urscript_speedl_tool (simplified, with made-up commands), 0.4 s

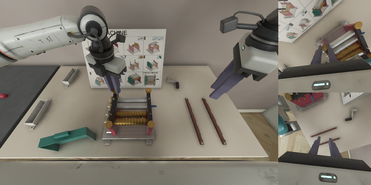R 269 276 216, 0 100 0, 47 0 88, 37. L -110 352 281, 0 100 1, 89 0 -46, 24. Base. Head 0 53. Camera 493, 0 80 60, 100 0 0

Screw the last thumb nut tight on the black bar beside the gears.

right: speedl(in_tool([0.000, 0.000, 0.000, 0.00, 0.00, 0.00]), a=5)
right: rq_move(181)
left: speedl(in_tool([0.001, 0.000, 0.000, 0.00, 0.00, 0.00]), a=5)
left: rq_move(186)
set_base([0.000, 0.000, 0.000])
set_head([0.00, 0.00])
